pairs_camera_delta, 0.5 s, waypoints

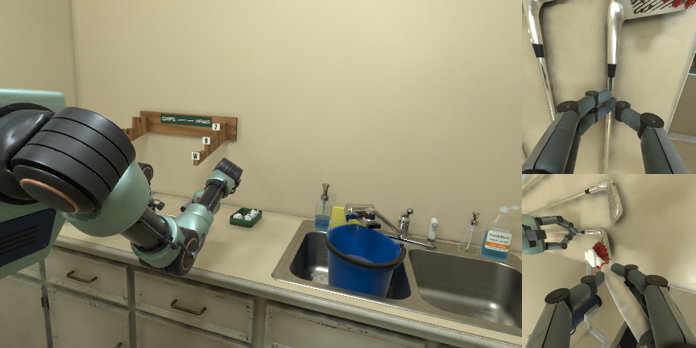R -228 165 996, -56 72 42, 78 62 -3, 6, tips 0 -13 144, 12 11 146, -12 9 146. L -419 214 1142, -1 94 35, -32 33 -89, 0, tips 0 4 144, 12 -5 146, -12 -5 146. Base. Camera 510, 6 -98 -21

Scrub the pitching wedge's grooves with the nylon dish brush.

R: position x=-5 y=+4 z=+35 rotation rx=-0.5 ry=-0.1 rz=-0.2 grip=-6 thumb thumb_x=+0 thumb_y=+22 thumb_z=-11 index index_x=+0 index_y=-23 index_z=-12 middle middle_x=+0 middle_y=-18 middle_z=-9 | L: position x=+0 y=+9 z=+1 rotation rx=-0.5 ry=+0.0 rz=+0.1 thumb thumb_x=+0 thumb_y=-4 thumb_z=-2 index index_x=+0 index_y=+4 index_z=-2 middle middle_x=+0 middle_y=+4 middle_z=-2 | base forward=+0 left=+0 turn_left=+0.0
